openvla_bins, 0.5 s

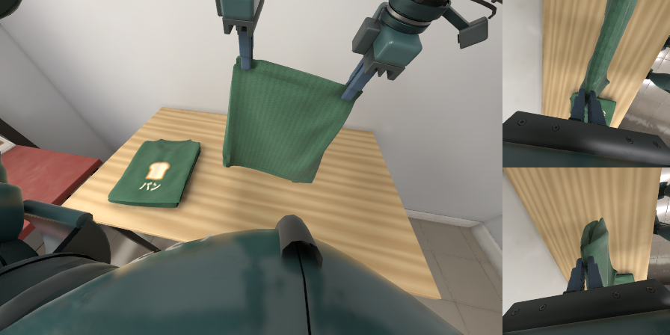R 204 -159 349, -8 40 91, -23 88 -41, 8. L -9 -226 353, 1 42 91, -20 89 -41, 7. Base. Head 12 50. Camera 577, 0 -64 -77

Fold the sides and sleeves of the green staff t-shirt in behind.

128 128 128 122 147 112 15 126 142 146 126 135 121 14 128 128 128 128 128
